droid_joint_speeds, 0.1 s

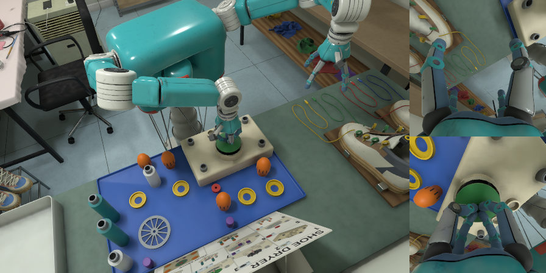R joints 116 30 -100 90 -63 69 96, 443 -20 927, 0 0 -100, -93 37 0, 6, tips 0 -9 121, 12 0 122, 0 10 121, -10 0 121. L joints 106 63 -77 77 -71 104 -52, 521 298 1085, 0 0 -100, 0 -100 0, 126, tips 0 73 123, 73 0 123, 0 -73 123, -73 0 123. Torso joints 365. Base. Camera 867 -316 1631, -54 27 -80, 54 84 -9

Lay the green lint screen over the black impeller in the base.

[-0.11, -0.06, -0.08, 0.03, -0.12, -0.14, 0.06, 1.00, 0.000, 0.000, 0.000, 0.000, 0.000, 0.000, 0.000, 0.000, 0.000, 0.000, 0.000, 0.000, 0.00, 0.00, 0.00, 0.00, 0.00, 0.00, 0.00, 0.00, 0.000, 0.000, 0.000, 0.000, 0.000, 0.000, 0.000, 0.000, 0.000, 0.000, 0.000, 0.000, 0.000, 0.000, 0.000, 0.00]
